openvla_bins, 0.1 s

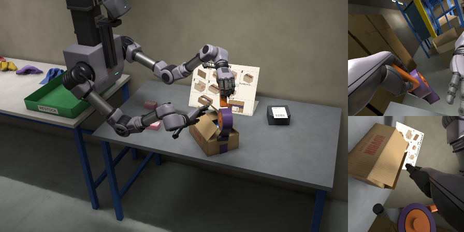R 176 41 1857, 94 32 15, 8 -61 79, 29, tips 56 104 74, 30 143 97, 5 153 101, -20 145 97, -44 119 89. L 236 -100 1802, 5 99 12, -10 -12 99, 16, tips 16 -31 124, 22 -61 125, 5 -62 125, -12 -56 122, -30 -58 109. Base. Camera 2043, -7 -84 -54

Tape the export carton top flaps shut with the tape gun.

132 131 139 144 120 144 77 128 128 128 128 128 128 128 128 128 128 128 128 128 128 128 130 131 127 134 123 126 2 128 129 129 128 128 128 128 128 128 128 128 128 128 128 128 128 128 128
